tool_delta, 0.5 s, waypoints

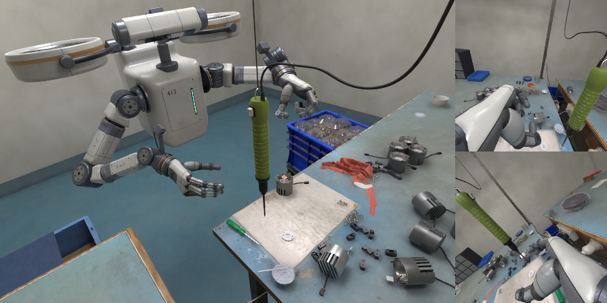R -78 432 569, 96 26 9, 9 -1 -100, 82, tips 15 -2 124, 23 95 125, 6 96 125, -10 40 66, -21 39 60. L 135 303 612, -32 70 -63, -79 16 59, 16, tips 16 -25 106, 17 -69 105, 6 -44 72, -10 -40 64, -21 -39 58. Camera 614, -6 52 85, 99 11 0

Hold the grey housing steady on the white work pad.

R437448583545482461499t500501500i500500500m500500500r500500500l501500500 L431502657466463545512t499509501i499491502m500500503r500500503l500500502
